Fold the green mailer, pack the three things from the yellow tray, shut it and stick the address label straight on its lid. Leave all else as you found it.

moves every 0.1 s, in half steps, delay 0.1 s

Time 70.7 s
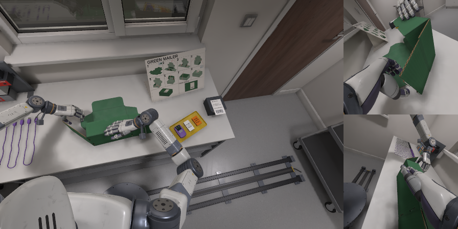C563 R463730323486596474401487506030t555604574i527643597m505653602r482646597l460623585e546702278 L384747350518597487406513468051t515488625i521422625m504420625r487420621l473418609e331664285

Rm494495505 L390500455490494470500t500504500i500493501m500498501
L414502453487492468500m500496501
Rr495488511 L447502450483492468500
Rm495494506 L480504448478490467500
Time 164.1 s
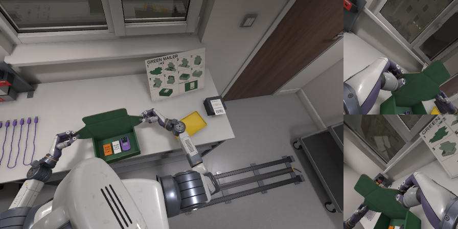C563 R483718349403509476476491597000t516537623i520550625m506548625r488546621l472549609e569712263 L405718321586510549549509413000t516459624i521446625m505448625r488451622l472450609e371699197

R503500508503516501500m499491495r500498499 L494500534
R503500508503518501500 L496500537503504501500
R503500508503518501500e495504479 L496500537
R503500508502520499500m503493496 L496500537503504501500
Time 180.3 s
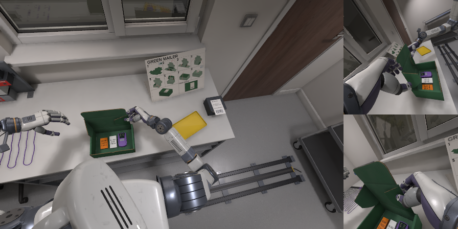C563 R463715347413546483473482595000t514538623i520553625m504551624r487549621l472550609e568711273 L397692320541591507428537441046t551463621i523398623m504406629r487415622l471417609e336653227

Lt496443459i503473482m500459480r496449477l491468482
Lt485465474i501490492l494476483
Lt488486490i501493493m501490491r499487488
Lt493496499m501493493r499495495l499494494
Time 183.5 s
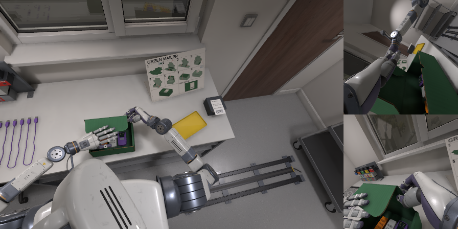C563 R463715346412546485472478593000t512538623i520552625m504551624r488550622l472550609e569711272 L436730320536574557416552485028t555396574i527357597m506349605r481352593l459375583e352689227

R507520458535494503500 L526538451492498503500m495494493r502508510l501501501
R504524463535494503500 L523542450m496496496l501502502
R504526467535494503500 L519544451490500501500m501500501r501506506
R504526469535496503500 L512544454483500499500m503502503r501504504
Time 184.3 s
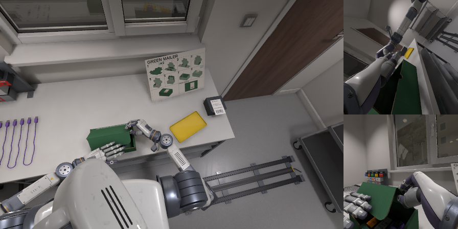C563 R466721332411545501468436570000t512537623i520551625m504551624r488551622l472550609e564715250 L444744302536581547416550478030t555396574i527357597m504346602r484361604l461378586e353690220

R504526473532496502500 L502534474463500496500m500500501l498500498e492492522
R502526476530496502500 L501532478465500497500l498500498e495496523
R504526480528498501500 L501530483473498496500l497499497e499500517
R502524482525498500500t500536481i499480490 L501526485480498496500l497499496e503504508
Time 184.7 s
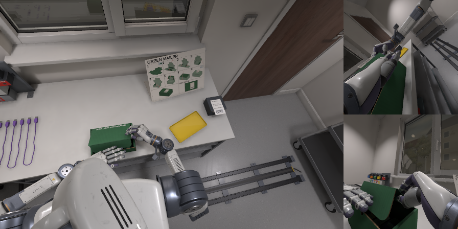C563 R467727327410542509469421553000t511536624i520551624m504551624r488550622l472550609e554717240 L445751295540587528418548468030t555396574i527357597m504346602r483355598l462377585e353689222

R501524485523498499500e492502496 L500522487487500498500l496498495
R500522487521498499500t499532484i499482491m501488494r500496498e501500504 L501518489491500499500l495498495
R501520491517498501500t500535481i498481490m501487493e504500505 L502514493494500500500l495498495
R500514494510498499500t500536481m502486492r501495498 L501506497496498499500l495497493
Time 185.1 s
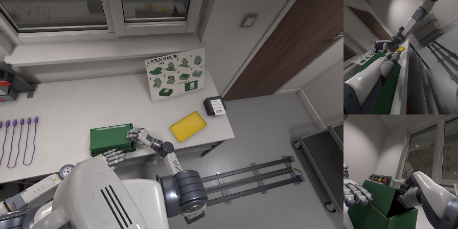C563 R468731324409539515469413539000t511536624i521551625m503551624r488550622l472550609e551718238 L446755291541589520419546464030t555396574i527357597m504346602r483355598l461376585e353690222

L499500498l496497493
R499506498 L501496489l496496491
L498484482l496496492
L489458480499498503500l498497493
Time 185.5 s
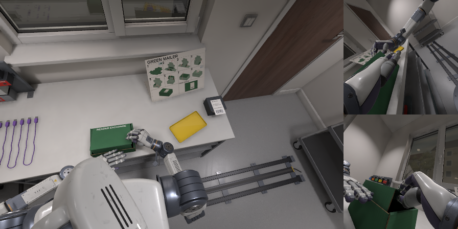C563 R468732324409538517469411534000t511536624i522551625m503551624r488550622l472550609e550718238 L446756290541589519419545463030t555396574i527357597m504346602r483355598l458374582e353690222

L474432492497498505500l502500501
L457418510497496505500l503502503
L446424529497494505500l503502503
L438450553497492505500l501502503
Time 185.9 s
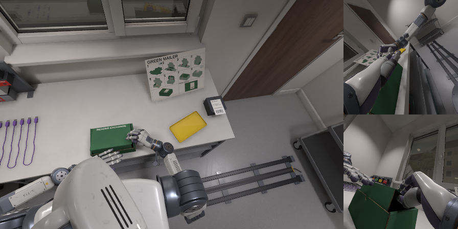C563 R468732323409538517469411534000t511536624i522551625m503551624r488550622l472550609e550718238 L441744288538590519419543461030t555396574i527357597m504346602r483355598l459374581e346679223

Rt501537481i497482491 L440480565497492505500l501502503
L455512555497494503500
L474526534l500501501
L489522512
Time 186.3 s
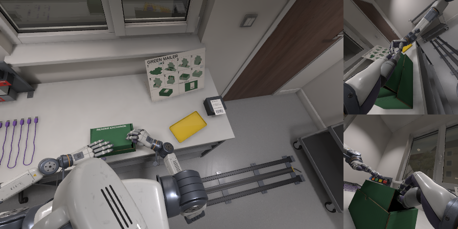C563 R468732323409538517469411534000t512536624i522551625m503551624r488550622l472550609e550718238 L430739298534592519419539456030t555396574i527357597m504346602r483355598l460377585e343673225

L495508504
L500502500
hold
hold
hold
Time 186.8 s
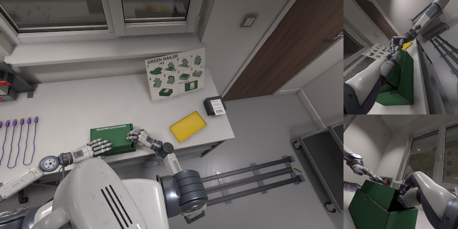C563 R468732323409538517469411534000t512536624i522551625m503551624r488550622l472550609e550718238 L428742300534592519419539456030t555396574i527357597m504346602r483355598l460377585e344675225

hold
L499500498
Rt502537480
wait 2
R500504500t500526489i498488494m501491495r500497499
R500506500t500506498i499497499m500498499r500499500
Rt500498500i500502500m500501500r500502500l500502500
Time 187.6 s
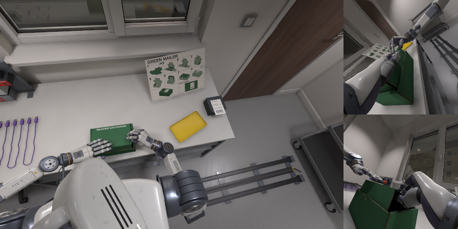C563 R468733323409538517469411534001t512535624i521551625m503551624r487550622l472550609e550718238 L428742300534592519419539456030t555396574i527357597m504346602r483355598l460377585e343675225

R505506503t500497500i501504500m500504500r500504500l500504500 L500500500
R523504507t500495500i501508500m500509500r500509500l500508500
R548498511500500500500t502490499i501516500m500513500r500515500l499515500
R566490516t503491499i500514500m501514500r501511499l500512500
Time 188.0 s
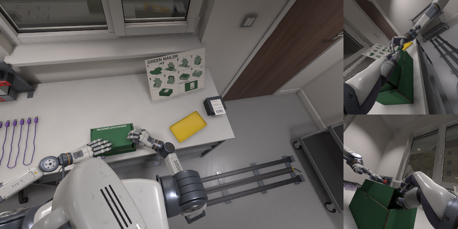C563 R472733324409539517468412534018t512528624i522561625m503560624r487560622l472559609e553717238 L428742300534592519419539456030t555396574i527357597m504346602r483355598l460377585e343675225

R575484517500500500500t502497500i499507500m501508501r500509499l500508500
R583474521498498494500t501502501m501502501r500504500l501506500e563480510
R591466526494498489500l500504500e580470517 L500504500
R577468529489496479500 L503524501500498500500
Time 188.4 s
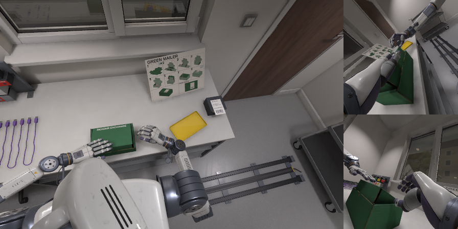C563 R486729328410541516466413535028t515525624i521568625m504568625r488568622l473568609e560715239 L428742300534592519419539456030t555396574i527357597m504346602r483355598l460377585e343675225

R559476531483494470500 L504546501
R540482531480494465500 L504558501500496500500
R533486529480494465500 L500556500m500504504
R529488528480494465500 L499552503m499504504
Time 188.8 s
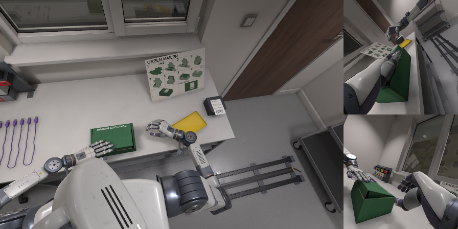C563 R499725334422563505445429544027t515526625i521568625m504567625r488568622l472570609e582704250 L429751300535592520421540454030t555396574i528357597m505345601r483355598l460377585e347681224

R529488528482494464500 L499544503m499503502
R530488528482494464500 L500528500m499500499
R535490528482494464500 L498506501
R541490533482496464500 L497480499
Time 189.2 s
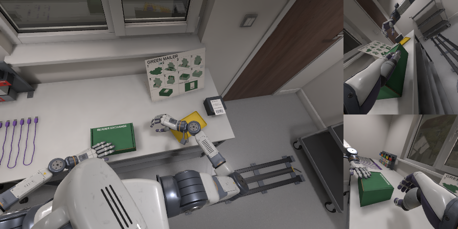C563 R505724338438578494430448548027t515526625i521568625m504567625r488568622l472570609e593693261 L429757300535592520421540454030t555396574i527356596m505345600r483354596l460377585e350685223

R550490536481500462500e541422566 L493458504497500503500m499500500
R568490538483506463500e538420550 L466452524496506508500m499501501
R586492541488512466500 L436460541495512510500m500500501
R600494540495518472500 L419468553495516510500
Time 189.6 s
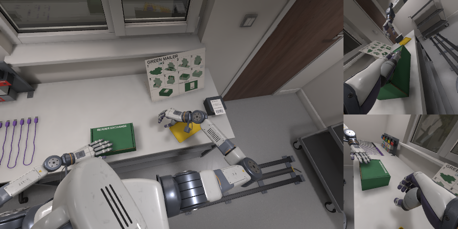C563 R517722346460590485420473554027t515526625i521568625m504567625r488568622l472570609e602678274 L425750303532593518418537456030t555396574i527356597m504347601r483355597l460377585e346680225

R605494536500522481500 L417472555495516510500
R613498534506526487500 L416470558496516512500
R611500530512528492500 L418472557496516512500
R611500530515530495500 L420472557496516512500
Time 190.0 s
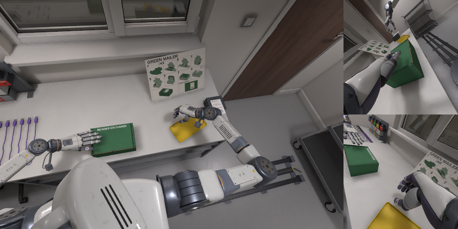C563 R539722353469595492427482566027t515526625i521568625m504567625r488568622l472570609e608664273 L408744314526596511411529464030t555396574i527356597m504346602r483355597l460377585e344676231

R611500528515530495500 L425474553495514510500
R613502527513530496500 L451482536496510508500
R613502529515530495500e497522454
R613502527515530495500e495522461 L498500501
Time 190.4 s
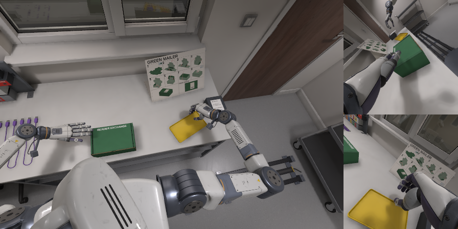C563 R562722360472596507442477578027t515526625i521568625m504567625r488568622l472570609e610662263 L395739322522597507407523472030t555396574i527356597m504346602r483355597l460377585e344675240

R613500527515530495500e494522470
R611500528513530496500e492524477
R612500532513532496500e491522486
R610502532515532495500e491522492
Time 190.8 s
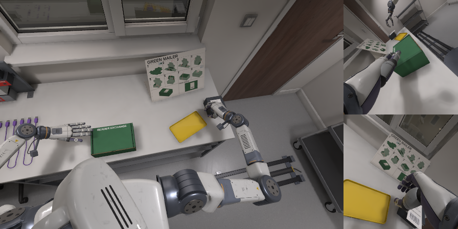C563 R585721366478595523459470586027t515526625i521568625m504567625r488568622l472570609e609667257 L395739322521597507407522472030t555396574i527356597m504346602r483355597l460377585e344675240

R611502530515530495500e491522499
R611502528515530495500e491522505
R604500528513528496500
R565500518509518497500
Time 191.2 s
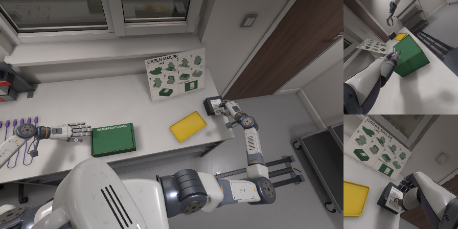C563 R608722373486592536477462589027t515526625i521568625m504567625r488568622l472570609e607672256 L395739322521597507407522472030t555396574i527356597m504346602r483355597l460377585e344675240

R526502508
L500500500
hold
hold
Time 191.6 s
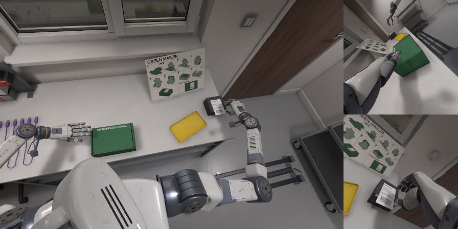C563 R614722375489591540481459589027t515526625i521568625m504567625r488568622l472570609e606674258 L395739322521597507407522471030t555396574i527356597m504346602r483355597l460377585e344674240

R501516491514502504500
R505534484530502507500
R505548477539502510500
R504546480541500509500
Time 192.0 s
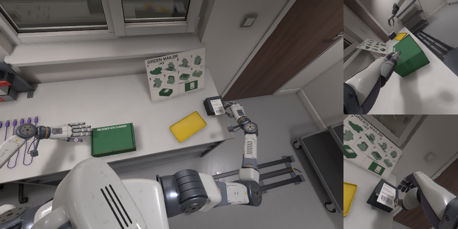C563 R615727373486583554484445582027t515526625i521568625m504567625r488568622l472570609e597690254 L395739322521597507407522472030t555396574i527356597m504346602r483355597l460377585e344675240

R502548480541500509500
R502548482539500510500
R501554491537500511500
R497556505534500507500
